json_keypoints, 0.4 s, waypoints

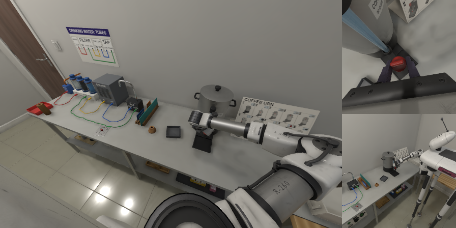R 749 -23 160, 49 -32 -81, -54 -84 1, 36. Base. Camera 249 29 715, 69 26 -68, 35 -94 0
{"arm": {"points": [690.8, 14.7, 258.0, 764.4, 0.6, 160.2, 734.3, -46.8, 160.5]}, "base": [0.0, 0.0, 0.000]}

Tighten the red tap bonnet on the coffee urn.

{"arm": {"points": [738.7, 47.2, 258.4, 771.7, -17.8, 160.6, 727.5, -24.0, 160.0]}, "base": [0.1, 0.1, 0.000]}
